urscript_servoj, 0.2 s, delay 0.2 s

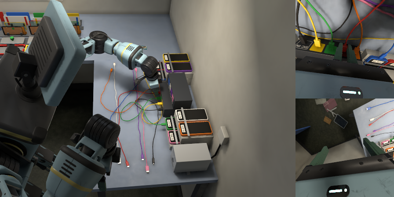R joints 148 48 -83 103 -60 114 -118, 420 -248 382, 0 0 -100, 0 100 0, 110. L joints 98 62 -76 92 71 -76 41, 575 419 50, 25 5 -97, -19 98 0, 15. Torso joints 407. Base. Camera 523 -656 1184, 0 67 -74, 100 7 7
servoj([2.5904, 0.8393, -1.4408, 1.7897, -1.0540, 1.9906, -2.0541]) # right
rq_move(0) # right
servoj([1.7147, 1.0779, -1.3295, 1.5989, 1.2468, -1.3343, 0.7208]) # left
rq_move(221) # left
set_torso([0.407])
set_base([0.000, 0.000, 0.0000])

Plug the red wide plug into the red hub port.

rq_move(186) # left
